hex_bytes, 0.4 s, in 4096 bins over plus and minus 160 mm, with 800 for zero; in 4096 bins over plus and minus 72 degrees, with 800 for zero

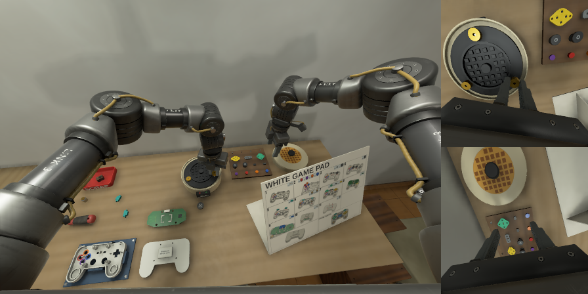R 223 571 484, 0 100 0, 12 0 -99, 64. L -39 610 387, 0 100 -1, 97 0 -24, 19. Base. Camera 705, -1 76 65, 100 2 0

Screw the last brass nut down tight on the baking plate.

7FC7FF8008008008006A97F48018798018107FCFFC802804801
